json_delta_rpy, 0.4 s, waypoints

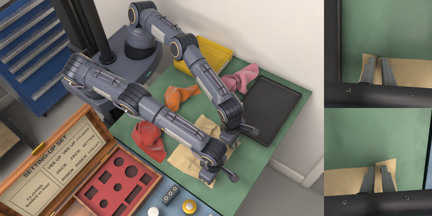R 707 -193 14, 2 1 -100, 0 -100 -1, 12. L 702 -31 15, 18 0 -98, 1 -100 0, 12. Camera 889 -548 1091, -41 38 -83, 78 62 -10

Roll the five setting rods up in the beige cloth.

{"right": {"position": {"x": -0.2, "y": -0.6, "z": -2.0}, "rotation": {"roll": -0.5, "pitch": 0.0, "yaw": 0.0}, "grip": 0.08}, "left": {"position": {"x": -0.3, "y": 0.0, "z": -1.9}, "rotation": {"roll": 0.2, "pitch": 0.1, "yaw": 0.0}, "grip": 0.08}}
